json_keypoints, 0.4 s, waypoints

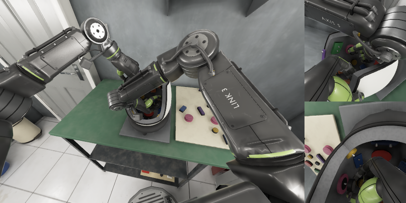R 474 -150 158, 39 -92 4, 2 -3 -100, 15, tips 16 27 124, 15 69 125, 7 45 64, -10 42 56, -22 41 51. L 531 -18 248, 42 1 -91, 46 86 22, 26, tips 13 -21 124, 20 -63 125, 6 -62 126, -10 -43 56, -22 -41 51. Base. Camera 105 -19 510, 71 -18 -68, -24 -97 0
{"right": {"points": [427.1, -39.3, 154.0, 473.7, -149.1, 175.8, 474.4, -150.1, 140.7], "thumb": [15.9, 26.6, 124.1], "index": [14.9, 68.7, 125.5], "middle": [6.7, 44.8, 63.6], "ring": [-9.9, 42.4, 56.5], "little": [-21.7, 41.3, 51.4]}, "left": {"points": [480.8, -19.6, 357.6, 541.4, 1.7, 253.6, 520.3, -37.8, 243.3], "thumb": [13.3, -21.4, 123.8], "index": [20.5, -62.6, 125.1], "middle": [5.6, -62.2, 125.5], "ring": [-10.2, -42.7, 55.7], "little": [-21.8, -41.4, 51.2]}, "base": [0.0, 0.0, 0.000]}

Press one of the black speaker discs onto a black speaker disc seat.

{"right": {"points": [427.5, -42.4, 153.0, 474.3, -152.4, 167.1, 474.7, -153.0, 147.1], "thumb": [16.6, 41.3, 120.3], "index": [17.0, 54.7, 121.8], "middle": [6.7, 44.8, 62.8], "ring": [-9.9, 43.4, 55.7], "little": [-21.7, 41.4, 50.7]}, "left": {"points": [479.8, -21.8, 355.7, 537.5, -7.0, 250.4, 523.0, -33.6, 243.3], "thumb": [18.8, -76.3, 93.9], "index": [19.1, -35.3, 112.4], "middle": [4.4, -38.5, 111.7], "ring": [-10.6, -42.1, 55.8], "little": [-21.1, -40.6, 52.1]}}
